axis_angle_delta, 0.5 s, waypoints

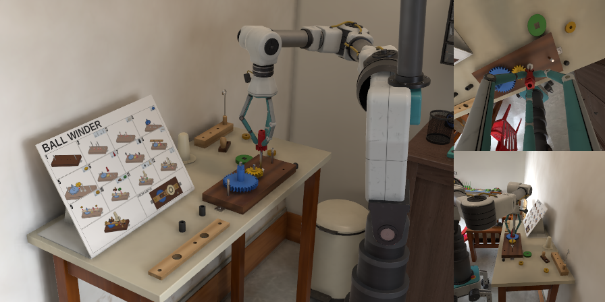R 379 -295 128, 0 1 -100, -96 -27 0, 16, tips 0 -12 199, 12 8 199, -14 8 199. Base. Camera 63 1324 869, 23 -88 -43, -97 -25 1

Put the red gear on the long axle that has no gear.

position: 0.0 0.1 -2.7; rotation: 0.00 0.01 1.00 1.6; gripper: 0.1; thumb: -0.1 0.8 -0.3; index: -1.0 -0.6 -0.4; middle: 1.3 -0.6 -0.4
base: 0.0 0.0 0.0
